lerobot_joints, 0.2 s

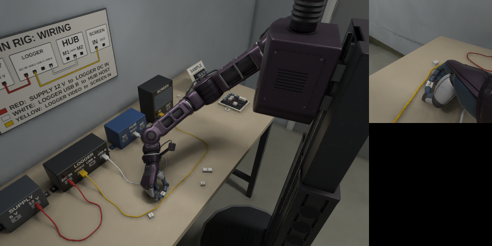R joints 48 -9 -85 47 100 -54 -37, 335 223 0, -52 5 -85, 10 100 0, 6, tips 15 25 91, 15 50 92, 5 36 60, -8 34 53, -18 33 49. Torso joints 738. Base. Camera 74 677 730, 29 -72 -63, -92 -38 0
{"j1.pos": 47.5, "j2.pos": -9.4, "j3.pos": -85.0, "j4.pos": 47.1, "j5.pos": 100.2, "j6.pos": -53.9, "j7.pos": -36.8, "grip.pos": 7, "thumb_x.pos": 14.8, "thumb_y.pos": 24.7, "thumb_z.pos": 90.7, "index_x.pos": 15.0, "index_y.pos": 50.2, "index_z.pos": 92.1, "middle_x.pos": 5.1, "middle_y.pos": 36.2, "middle_z.pos": 60.3, "ring_x.pos": -7.9, "ring_y.pos": 33.9, "ring_z.pos": 53.5, "little_x.pos": -17.8, "little_y.pos": 33.0, "little_z.pos": 48.7, "t1.pos": 738.3, "forward.pos": 0.0, "left.pos": 0.0, "turn_left.pos": 0.0}

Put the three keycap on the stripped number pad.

{"j1.pos": 50.9, "j2.pos": -9.3, "j3.pos": -92.9, "j4.pos": 47.1, "j5.pos": 109.2, "j6.pos": -50.0, "j7.pos": -38.0, "grip.pos": 5, "thumb_x.pos": 14.7, "thumb_y.pos": 25.6, "thumb_z.pos": 90.4, "index_x.pos": 15.1, "index_y.pos": 48.1, "index_z.pos": 91.2, "middle_x.pos": 5.0, "middle_y.pos": 36.2, "middle_z.pos": 60.9, "ring_x.pos": -7.9, "ring_y.pos": 34.0, "ring_z.pos": 53.3, "little_x.pos": -17.7, "little_y.pos": 33.1, "little_z.pos": 48.7, "t1.pos": 737.6, "forward.pos": -0.1, "left.pos": 0.1, "turn_left.pos": 0.0}
